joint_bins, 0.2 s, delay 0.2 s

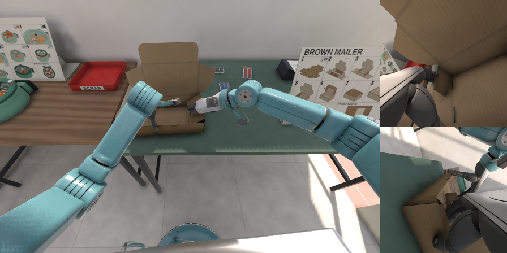R joints 67 40 -70 93 80 -37 -61, 582 -87 61, 54 13 -83, -7 99 11, 37, tips 13 27 123, 19 81 125, 4 77 124. L joints 46 6 -38 99 -8 -104 56, 563 113 65, 3 1 -100, -91 -42 -3, 96, tips 7 24 116, 23 -128 112, 3 -130 119. Torso joints 249. Base. Camera 165 -7 512, 60 -5 -80, -9 -100 0

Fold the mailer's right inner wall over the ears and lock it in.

128 128 128 128 128 128 128 92 127 128 128 128 128 128 128 128 128 128 128 128 128 128 128 128 255 125 121 129 128 128 128 130 128 127 128 128 128 128
